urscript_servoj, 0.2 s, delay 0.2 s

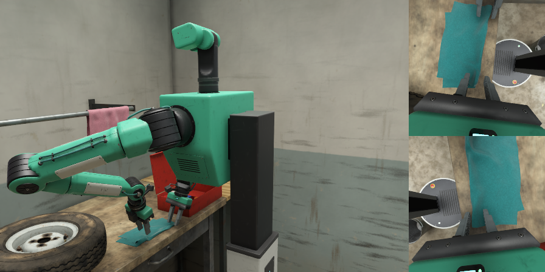R joints 64 41 -121 129 -154 53 19, 309 -90 26, 13 34 -93, 99 0 14, 30. L joints 71 40 -123 133 -147 55 16, 315 92 64, 11 -32 -94, -99 7 -14, 34. Torso joints 829. Base. Camera -548 971 656, 53 -83 -17, -84 -54 -2
servoj([1.1086, 0.7114, -2.1148, 2.2543, -2.6921, 0.9275, 0.3378]) # right
rq_move(185) # right
servoj([1.2405, 0.6979, -2.1392, 2.3248, -2.5653, 0.9603, 0.2809]) # left
rq_move(176) # left
set_torso([0.829])
set_base([0.000, 0.000, 0.0000])

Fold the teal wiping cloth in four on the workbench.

servoj([1.1265, 0.7246, -2.1029, 2.3066, -2.6747, 0.9644, 0.3403]) # right
servoj([1.4175, 0.5838, -2.1983, 2.2451, -2.2542, 0.8981, -0.0370]) # left
rq_move(162) # left
set_base([0.000, 0.000, 0.0005])
